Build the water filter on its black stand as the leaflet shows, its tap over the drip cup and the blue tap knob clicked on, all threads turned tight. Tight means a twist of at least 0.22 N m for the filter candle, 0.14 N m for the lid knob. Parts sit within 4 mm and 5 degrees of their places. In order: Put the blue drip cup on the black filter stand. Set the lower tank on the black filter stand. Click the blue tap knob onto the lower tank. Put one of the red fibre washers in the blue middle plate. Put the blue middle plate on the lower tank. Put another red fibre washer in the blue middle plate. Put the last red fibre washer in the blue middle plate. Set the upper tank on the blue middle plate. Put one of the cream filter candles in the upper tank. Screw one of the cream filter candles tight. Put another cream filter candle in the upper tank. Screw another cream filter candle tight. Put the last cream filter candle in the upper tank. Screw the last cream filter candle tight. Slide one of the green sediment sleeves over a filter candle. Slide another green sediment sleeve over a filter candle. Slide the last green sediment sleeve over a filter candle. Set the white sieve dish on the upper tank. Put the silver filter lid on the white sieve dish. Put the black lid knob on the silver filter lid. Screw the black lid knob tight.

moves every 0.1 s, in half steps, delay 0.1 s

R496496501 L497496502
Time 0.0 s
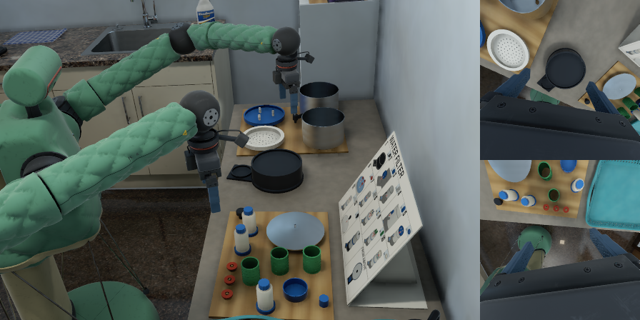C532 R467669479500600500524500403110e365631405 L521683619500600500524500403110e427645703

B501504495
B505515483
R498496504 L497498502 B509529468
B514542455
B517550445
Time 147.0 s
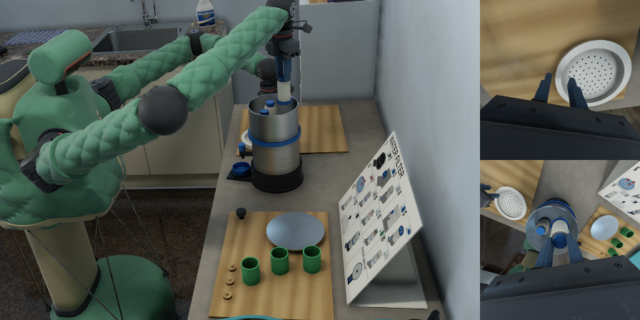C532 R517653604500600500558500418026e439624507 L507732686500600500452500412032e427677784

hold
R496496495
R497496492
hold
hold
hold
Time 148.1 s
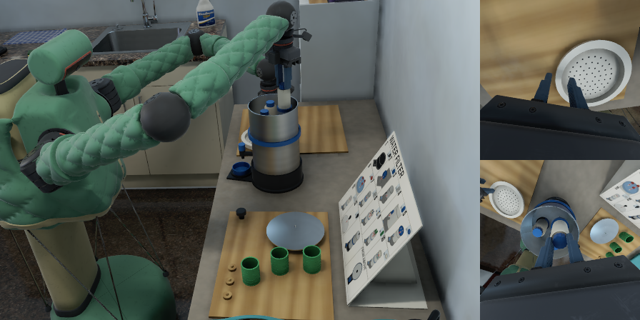C532 R517662603500600500565500424026e440630504 L507732686500600500452500412032e428677784

R496550498500496500500e516530498
R498544497
R498536497
R499524498
R497518500
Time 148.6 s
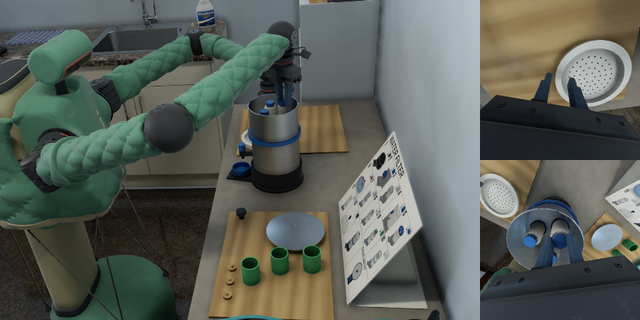C532 R517674603500600500567500426026e442634502 L507732686500600500452500412032e427677784

R496516498
R496514498
R496506498
hold
hold
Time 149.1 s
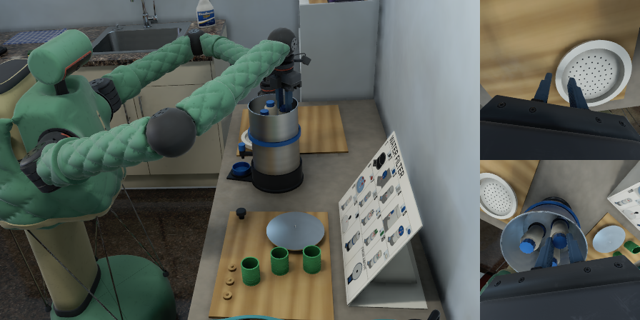C532 R517678603500600500567500426026e442636501 L507732686500600500452500412032e427677784

R498504497500546500500e501492512
R498504497500594500500
R498504497500612500500
R498504497500612500500e495476516
R498504497500612500500
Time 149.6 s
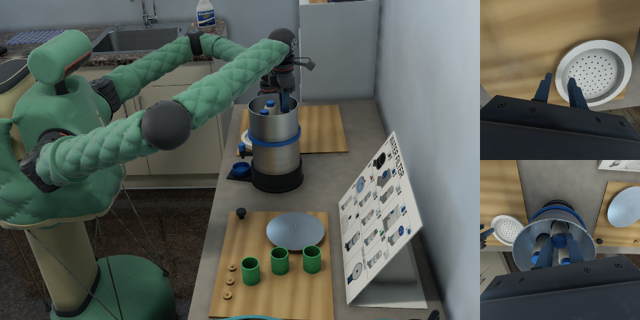C532 R517678603500600500497500400026e439630502 L507732686500600500452500412032e428677784

R498504497500612500500e495474519
R498504497500614500500
R498504497500616500500e493468523
R498504497500614500500
R496504498500620500500e490466530
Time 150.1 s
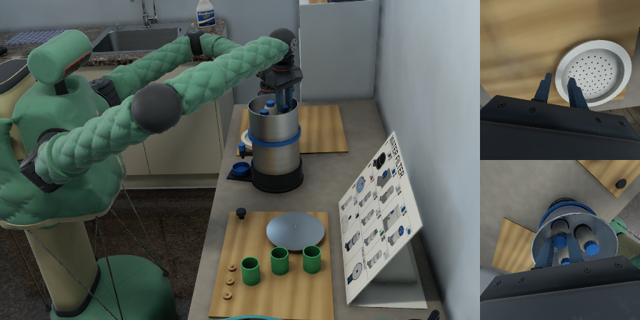C532 R517679603500600500412500453026e435619505 L507732686500600500452500412032e428677784

R498504497498622501500
R496504498498618501500e491464537
R498504497498600501500
R498504497498568501500
R498504497498548501500
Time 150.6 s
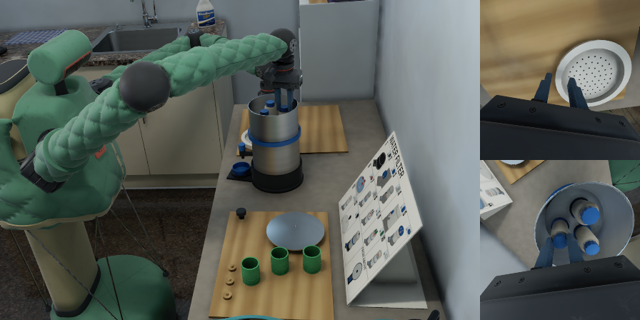C532 R517679603500600500410500543026e430609511 L507732686500600500452500412032e428677784

R499504498500540500500
R499504498500540500500e504490525
R499504498498542501500
R499504498498560501500
R499504498500592500500e495474539
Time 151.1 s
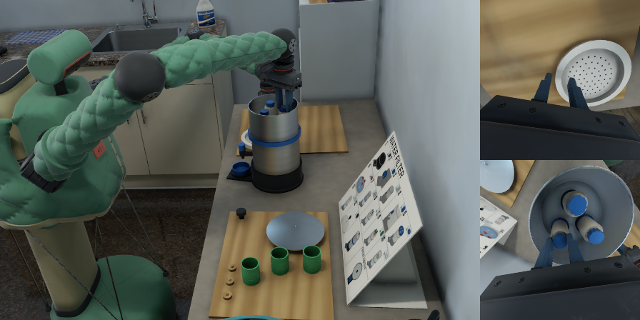C532 R517679603500600500436500577026e427604515 L507732686500600500452500412032e428677784

R499504498500612500500
R499506498500620500500e486462558
R499506498498622501500
R499506498498622501500
R499506498498618501500e484464572
